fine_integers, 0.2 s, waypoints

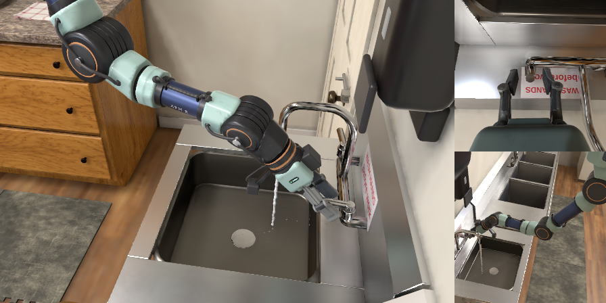R 612 -124 1004, 70 0 -71, -4 100 -4, 47. Base. Camera 511 -698 1572, -13 77 -63, 99 17 0
61238,-12408,100449,-716,23620,-311,4665,0,0,0

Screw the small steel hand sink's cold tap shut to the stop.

61257,-12422,100476,-713,23617,-314,965,-22,-5,0
